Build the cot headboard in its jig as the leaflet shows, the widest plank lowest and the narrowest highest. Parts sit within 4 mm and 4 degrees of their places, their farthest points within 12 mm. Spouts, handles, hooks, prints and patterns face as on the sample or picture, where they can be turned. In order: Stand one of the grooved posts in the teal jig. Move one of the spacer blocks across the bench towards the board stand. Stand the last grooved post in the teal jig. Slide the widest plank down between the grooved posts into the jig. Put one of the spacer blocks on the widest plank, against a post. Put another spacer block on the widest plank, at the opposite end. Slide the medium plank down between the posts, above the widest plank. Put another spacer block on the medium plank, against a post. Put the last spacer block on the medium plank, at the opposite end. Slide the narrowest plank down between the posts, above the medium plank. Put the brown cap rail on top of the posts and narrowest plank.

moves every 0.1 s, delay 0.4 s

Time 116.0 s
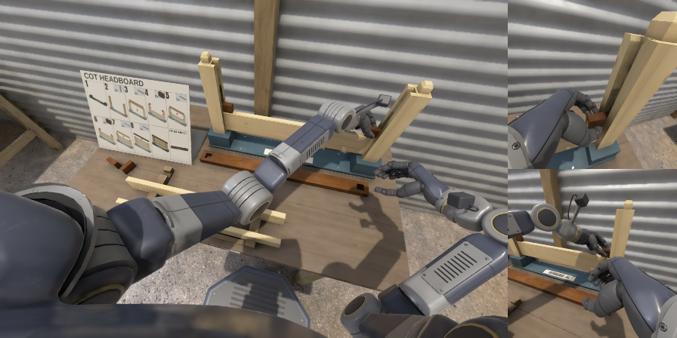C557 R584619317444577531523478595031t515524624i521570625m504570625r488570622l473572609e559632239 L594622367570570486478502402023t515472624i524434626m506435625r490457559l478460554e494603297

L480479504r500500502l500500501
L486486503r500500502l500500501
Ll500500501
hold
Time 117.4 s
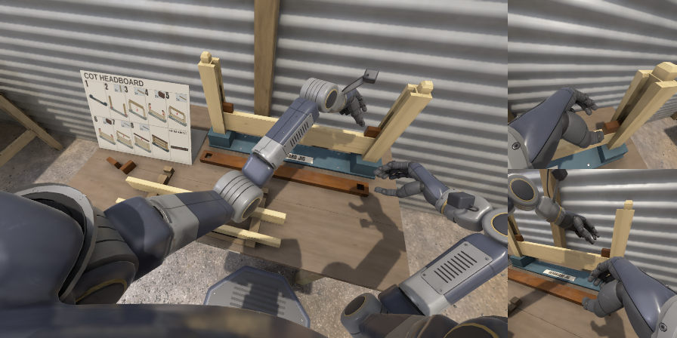C557 R584619317444577531523478595031t515524624i521570625m504570625r488570622l473572609e559632239 L581609370570570486478502402061t514491627i523412628m506418627r490461584l480464569e489605299

Lr500493499l500490495
R492500500t500495500i500504500m500504500r500505500l500505500 L492500499t500487501i499508501m500508499r500507499l500511504
R479501502 L479501498501500501500t500488501i499512501m500512499r500511500l500510505
R464503503499500499500 L464503498t500486501i500513501m500512500r500511500l501511504
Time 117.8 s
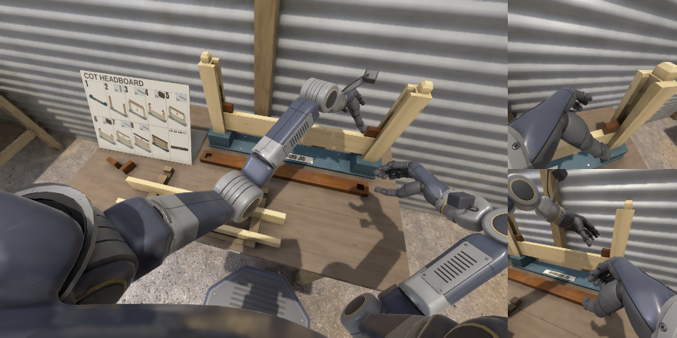C557 R584619317444577531523478595031t515524624i521570625m504570625r488570622l473572609e559632239 L581609370570570486478502402096t515512623i522394624m504394626r487400622l472401605e489605299

R452505504498501498500 L452505497502500501500t500488500i500512500m500513500r500512500l500511501
R446505506499501498500 L446506497502500502500t500487500i500512500m500513500r500511500l500512500
R444505506499501498500 L445506496501500503500t500488500i500511500m500512500r500511500l500509500
R445505506499501498500 L445506497501500503500t500489500i500511500m500512500r500511500
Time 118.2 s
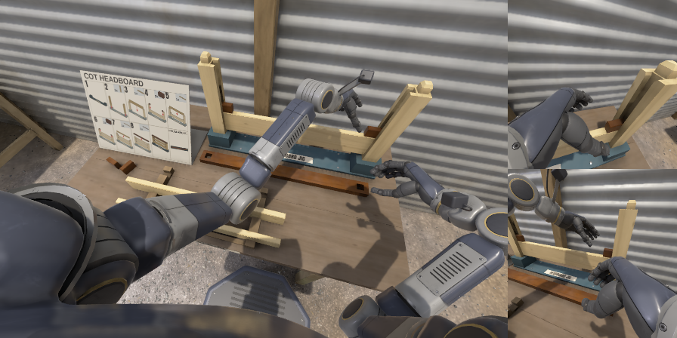C557 R578620318444577531523478595038t515520624i521574625m504573625r488574622l473576609e555633234 L575609370569571487478503402082t515501624i521405625m504403625r487405622l472409609e485610298

R445506506499500498500 L446507497502501502500t500497500i500501500m500501500r500505500l500498500
R445506505499500498500 L445507497502501502500t501488498i500506499m500502499r500504500l500501500
R445505505499501498500 L445507497502500503500t500501500i500501500m500501500r500502500l500501500
R445505506499501498500 L445506496502500503500t500492499i500507499m500505500
